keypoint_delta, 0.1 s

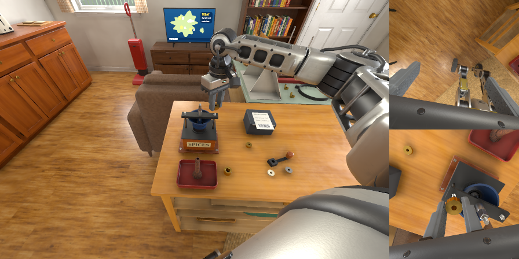R 78 333 450, 0 100 0, -81 0 -58, 26. L -426 120 127, 0 100 0, 89 0 45, 110. Base. Head -27 46. Camera 547, 0 72 70, 100 0 0

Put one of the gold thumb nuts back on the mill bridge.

R501514500495499497503499503 L500500500 B500500500
